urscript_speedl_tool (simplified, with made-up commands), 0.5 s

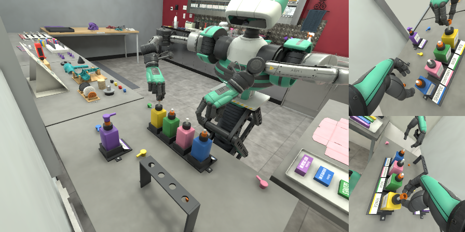R -46 363 736, 1 100 -2, 38 -2 -92, 12, tips 15 33 124, 24 61 125, 7 58 125, -10 43 56, -22 42 51. L 153 330 519, 0 100 0, 98 0 21, 44, tips 16 -17 124, 24 -76 126, 6 -76 125, -10 -40 66, -21 -39 60. Base. Camera 561, 4 53 84, 100 -8 0

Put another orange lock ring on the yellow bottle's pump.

right: speedl(in_tool([0.000, 0.001, 0.026, 0.00, 0.00, 0.00]), a=5)
right: rq_move(255)
right: set_thumb([0.000, 0.000, 0.000])
right: set_index([0.000, 0.000, 0.000])
right: set_middle([0.000, 0.000, 0.000])
right: set_ring([0.000, 0.000, 0.000])
right: set_little([0.000, 0.000, 0.000])
left: speedl(in_tool([0.000, 0.000, 0.000, 0.00, 0.00, 0.00]), a=5)
left: rq_move(140)
left: set_thumb([0.000, 0.000, 0.000])
left: set_index([0.000, 0.000, 0.000])
left: set_middle([0.000, 0.000, 0.000])
left: set_ring([0.000, 0.000, 0.000])
left: set_little([0.000, 0.000, 0.000])
set_base([0.000, 0.000, 0.000])
